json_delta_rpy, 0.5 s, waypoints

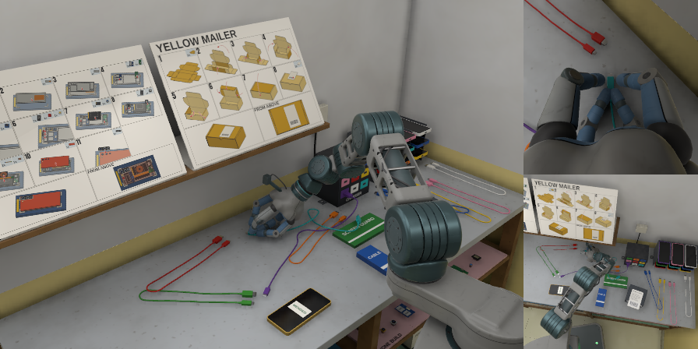R 711 -217 19, 58 38 -72, -3 -87 -49, 17, tips 0 -27 157, 26 0 157, 0 9 156, -9 0 156. Base. Camera 37 814 854, 48 -74 -47, -85 -53 -1

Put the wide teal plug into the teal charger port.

{"arm": {"position": {"x": 0.3, "y": 1.3, "z": 4.8}, "rotation": {"roll": 0.0, "pitch": 0.1, "yaw": 0.0}, "grip": 0.01, "thumb": {"thumb_x": 0.0, "thumb_y": -0.1, "thumb_z": 0.0}, "index": {"index_x": 0.5, "index_y": 0.0, "index_z": 0.0}, "middle": {"middle_x": 0.0, "middle_y": -7.4, "middle_z": -3.2}, "ring": {"ring_x": 8.8, "ring_y": 0.0, "ring_z": -3.1}}, "base": {"forward": 0.1, "left": 0.0, "turn_left": 0.0}}
